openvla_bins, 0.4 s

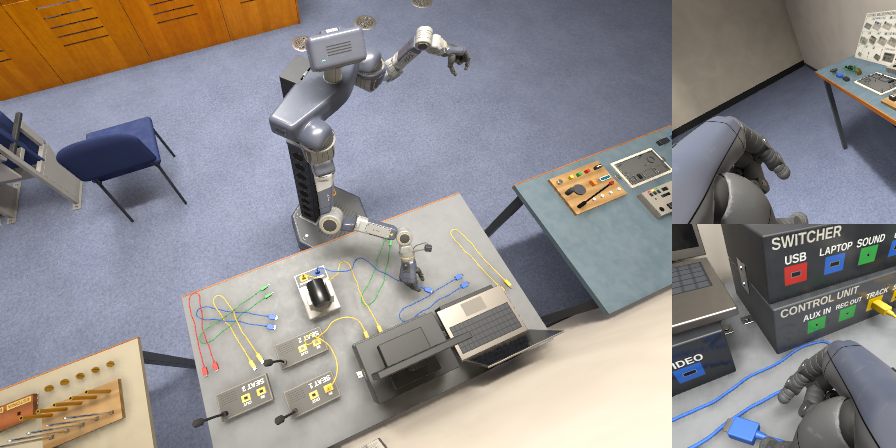R 361 257 1450, 57 55 61, -38 84 -39, 20, tips 15 22 125, 15 71 126, 6 44 74, -10 40 66, -21 39 60. L 540 -667 1472, 43 55 72, -87 47 16, 19, tips 15 -23 124, 15 -71 126, 6 -44 74, -10 -40 66, -21 -39 60. Base. Camera 1477, 0 -43 -90

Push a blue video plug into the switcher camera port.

140 137 140 128 129 130 53 128 128 128 128 128 128 128 128 128 128 128 128 128 128 128 128 128 128 128 128 128 51 128 128 128 128 128 128 128 128 128 128 128 128 128 128 128 128 128 128
